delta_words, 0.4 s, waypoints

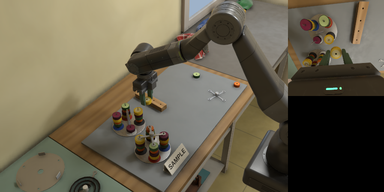R -42 838 1001, 0 100 0, 60 0 80, 39. Base. Camera 983, -4 63 77, 100 6 0

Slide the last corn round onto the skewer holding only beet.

R left 67 down 8 near 52 tipaway 0 close 1 B500500500
